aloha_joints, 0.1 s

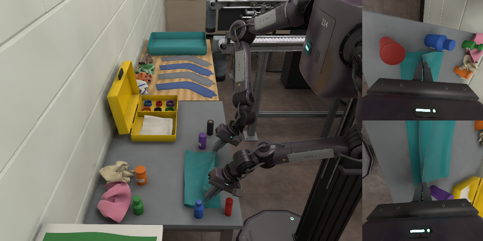R joints 59 33 -130 96 -2 -55 34, 394 -138 35, 54 0 -84, 84 0 54, 2. L joints -19 -8 -11 90 18 -38 80, 437 130 37, 54 1 -84, 84 0 54, 3. Torso joints 928. Base. Camera 506 848 905, 3 -81 -59, -100 -3 -2
[-0.329, -0.138, -0.201, 1.566, 0.315, -0.655, 1.397, 0.02, 1.024, 0.573, -2.271, 1.668, -0.036, -0.955, 0.599, 0.02, 0.928, 0.000, 0.000, 0.000]

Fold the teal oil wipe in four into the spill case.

[-0.334, -0.138, -0.198, 1.564, 0.308, -0.646, 1.402, 0.02, 1.013, 0.571, -2.274, 1.663, -0.006, -0.967, 0.576, 0.00, 0.928, 0.000, 0.000, 0.000]
